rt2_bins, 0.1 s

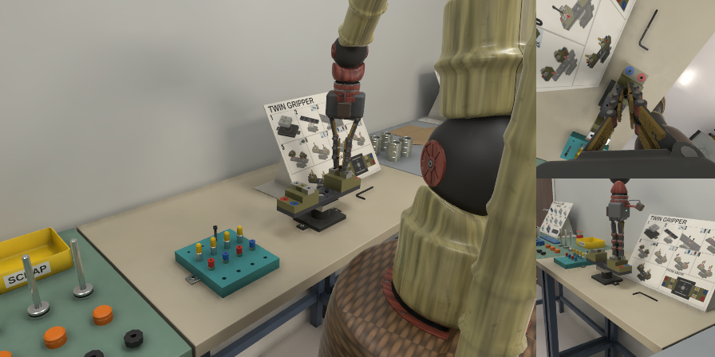R 413 -415 143, 0 -1 -100, -93 -38 0, 8. Camera -35 507 504, 55 -74 -38, -80 -60 1

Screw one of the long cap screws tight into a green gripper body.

0 127 128 126 128 128 128 255
